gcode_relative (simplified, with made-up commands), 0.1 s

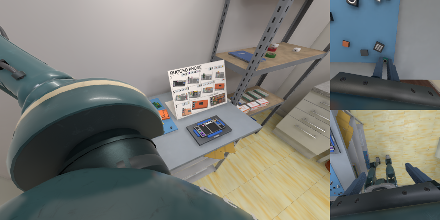R 328 -130 370, 0 0 -100, 0 -100 0, 110. L -82 491 24, 0 -1 -100, -34 -94 1, 13. Base. Head 58 43. Camera 73 70 562, 39 62 -68, 85 -53 0

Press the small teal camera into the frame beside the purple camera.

T2 G91 G1 X0.0 Y0.0 Z0.0 A0.0 B0.0 C0.0 S0.0
